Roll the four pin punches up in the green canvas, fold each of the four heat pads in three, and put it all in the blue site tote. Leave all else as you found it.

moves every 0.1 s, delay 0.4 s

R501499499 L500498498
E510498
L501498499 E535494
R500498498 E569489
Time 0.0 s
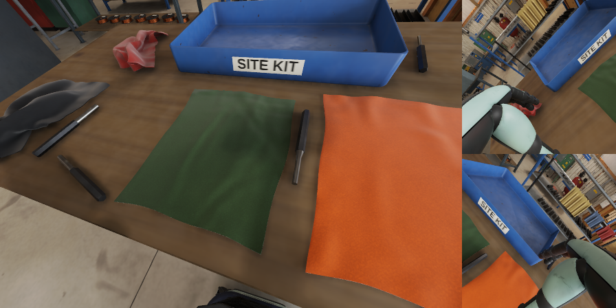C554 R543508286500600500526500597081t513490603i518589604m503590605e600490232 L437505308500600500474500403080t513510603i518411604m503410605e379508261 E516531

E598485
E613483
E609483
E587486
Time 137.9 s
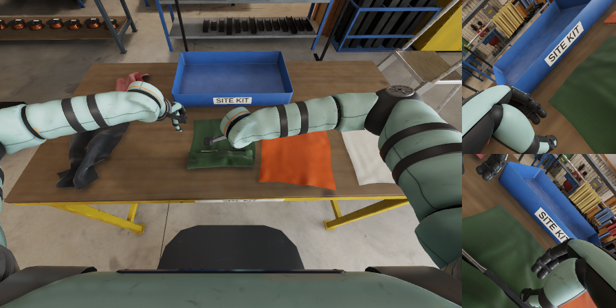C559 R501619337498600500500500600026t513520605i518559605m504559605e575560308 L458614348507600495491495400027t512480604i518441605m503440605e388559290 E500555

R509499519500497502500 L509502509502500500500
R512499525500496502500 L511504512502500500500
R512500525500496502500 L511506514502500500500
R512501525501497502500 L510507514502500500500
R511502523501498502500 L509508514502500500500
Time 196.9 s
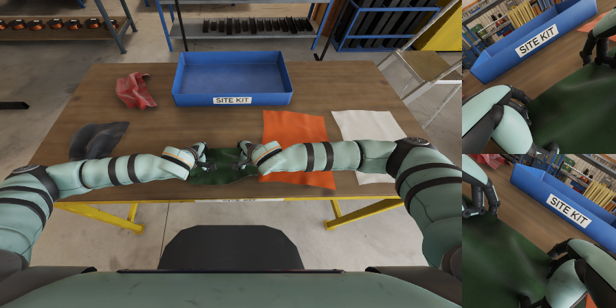C559 R506635327472596498493500600032t514508597i513570598m505537558e593580294 L479634325527596503507501400032t513491597i513429599m505463558e396587283 E500555

Rm500501499
Rt499500500i500501500 Lm500500498
R500500499t500499500i500501500m500500502 Lm500500498
Rm500500503 Lt499498500i500502500m500499498
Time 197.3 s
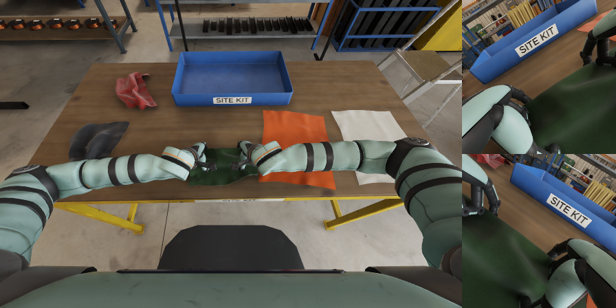C559 R506636327472596498493500600032t513509597i513570598m505537555e593580294 L479634325527596503507501400034t513493597i513428599m505463556e396587283 E500555

Rt500499500i500501500m500499503 Lt499499500m500499499
Ri500501500m500500503 Li500501500
Rm500500503 Lt499500500m500500501
R500500499t499499500i500501500 Lm500501502
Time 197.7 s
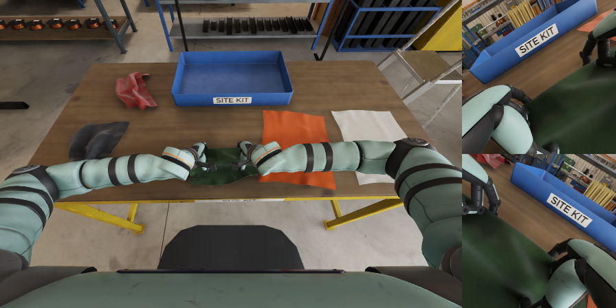C559 R506636327472596498493500600035t513507596i513572598m505537555e593580294 L479634325527596503508501400033t514491596i513428599m505463555e396587283 E500555

Rm500500502 Li500501500
Ri500501500 Lm500500502
Li500500499
Rm500500501 L500500499t500501500
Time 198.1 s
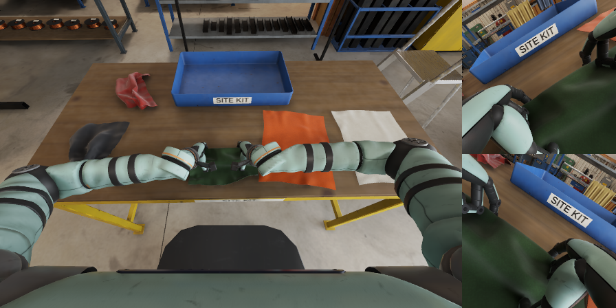C559 R506636327472596498493500600035t513507596i513573597m505537558e593580294 L479634325527596503508501400034t513492596i513428599m505462554e396587282 E500555

Lm500500501
hold
Li500499500m500501502
Lt500501499
Lm500500502
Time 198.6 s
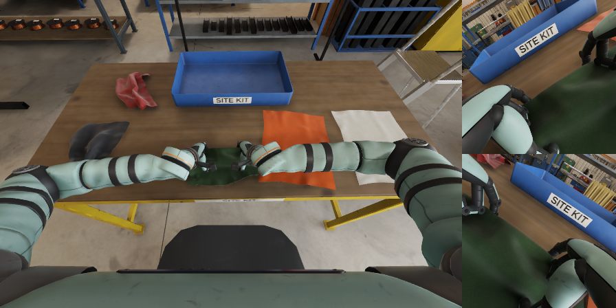C559 R506636327472596498493500600036t513507596i513573597m505537560e593580294 L479635325527596503508501400034t513492596i513427598m505463556e396587282 E500555

L500499499m500500502
Lm500500502
L500500499
Lm500500501
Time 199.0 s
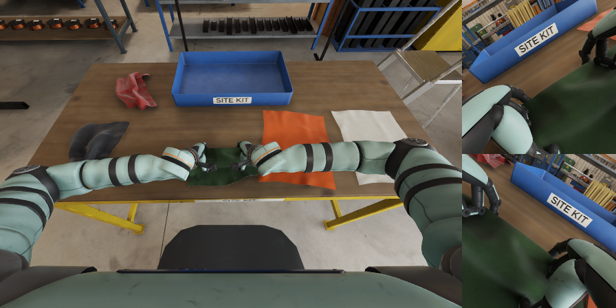C559 R506636327472596498493500600036t513507596i513573597m505537561e593580294 L479635325527596503507501400035t513493596i513426598m505464558e396587282 E500555

Lm500500501
L501500499
hold
Lm500500501
L500499500
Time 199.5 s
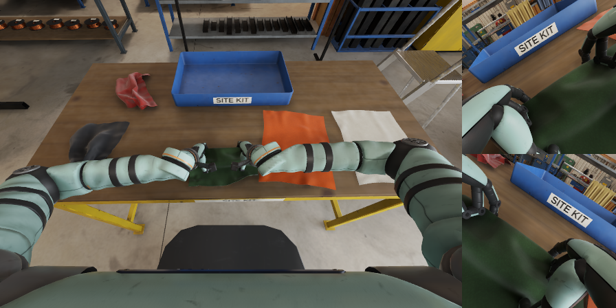C559 R506636327472596498493500600036t513507596i513573597m505537561e593580294 L479635325527596503507501400036t513494595i513426598m505464560e396587282 E500555

L500500500
Lt500501500
L500499499
hold
hold
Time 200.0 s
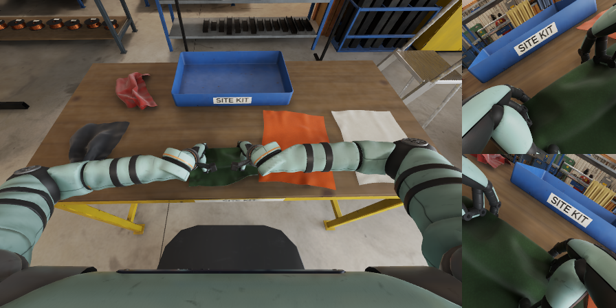C559 R506636327472596498493500600036t513507596i513573597m505537561e593580294 L479636325527596503507501400036t513494595i513426598m505464561e396588282 E500555

hold
L500499499
L500500499
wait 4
L501500499
R500501499
hold
hold
hold
L501501499
R499501499
L501501499
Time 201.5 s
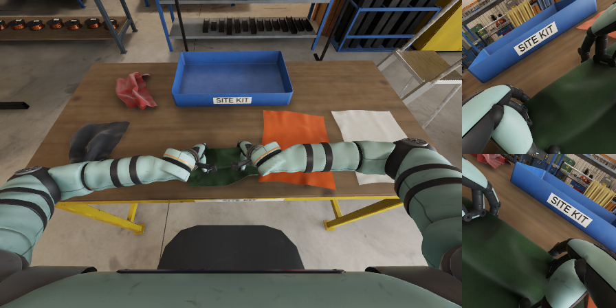C559 R506636327472596498493500600036t513507596i513573597m505537561e593580294 L479636325527596503508501400037t513495595i513426597m505464561e396588282 E500555

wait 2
Rt500502500i500497500 Lt499497500i500503500
Rt501507499i501491499m500500499 Lt500491500i501509500m500500498
R499502499t501513499i502485498m500500497 L502501499t500485498i501515498m500500497
Rt501515498i502484497 Lt501484498i502517497
Rm500500497 Lm500500497
Rm500500497 L502501499
R499501499i501487497 Lm500500497
Rt501514498m500500498 L502500499
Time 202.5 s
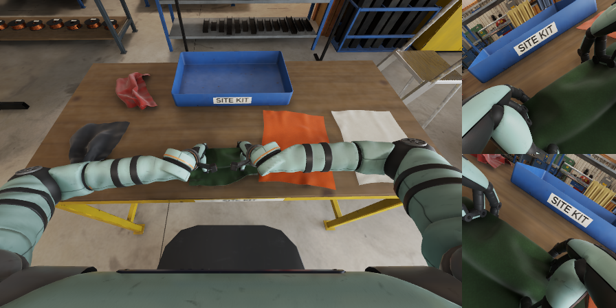C559 R506636327472596498493500600033t513508595i513571597m505537560e593580294 L479636325527596503508501400035t513493595i513427597m505463560e397588282 E500555

R499500499m500500498 Lt501485498m500500497
Rm500500498 L502499499
Rm500500498 Lm500500498
Rm500501498 Lm500499498
L501499499
hold
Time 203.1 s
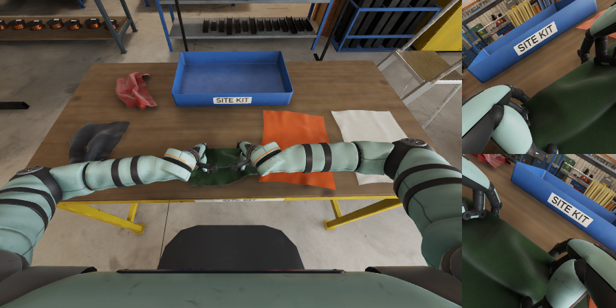C559 R506636327472596498493500600032t513509594i513569596m505537555e593580294 L479636325527596503508501400034t512493594i513427597m505463555e397588282 E500555

hold
R499499499501500500500t501516497i502485496 L501499499501501500500t502483498i502518497
R499499499502500500500t501517497i502484496 L501498499502501500500t502482498i502520496
R499499499503500500500 L501498499503500500500
R499498499504500501500i502484496 L501498499504500500500t501482497
R500498499505500501500t501517496i502484495 L501498498505500500500
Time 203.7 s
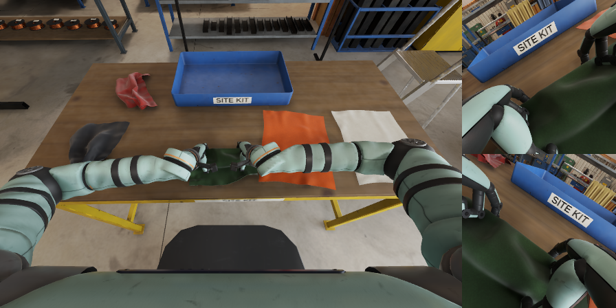C559 R506636327472596499493500600032t513509594i513569596m505538553e593580294 L479636325527596503508501400035t512492594i513427597m505462553e397588282 E500555

R500499499505500500500t502517496i502484495 L501500498505500500500i503519495
R500500500504500500500 L501500500505500500500t501483497i503519494
R499499500504500501500i502487495 L501500500505500501500
R499499500505500501500 L501500499504500501500
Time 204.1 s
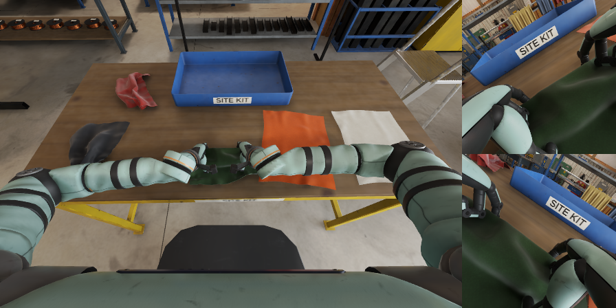C559 R506636327471596503493495600028t512511593i513567595m505538553e593582293 L479635325527596507507505400032t513491594i512429597m505462553e396589282 E500555

R500499499505500500500 L501499499504500500500t501483497
R500499499505500500500t501515496 L501499499505500500500
R499498499505500500500i502487495 L501499499505500500500
R499498499505500501500 L501499499505500500500
